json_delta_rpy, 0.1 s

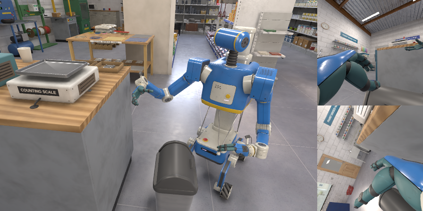R 560 -329 818, 32 94 12, 89 -26 -36, 96, tips 15 -12 123, 21 106 124, 4 106 125. L 473 142 604, 29 -88 -38, -75 4 -66, 44, tips 15 -17 125, 21 -76 126, 4 -77 125. Base. Camera 1345 313 1314, -72 -50 -48, -58 82 2

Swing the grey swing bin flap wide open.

{"left": {"position": {"x": 0.3, "y": -8.9, "z": -10.5}, "rotation": {"roll": 2.5, "pitch": -3.3, "yaw": -1.1}, "grip": 0.47}}
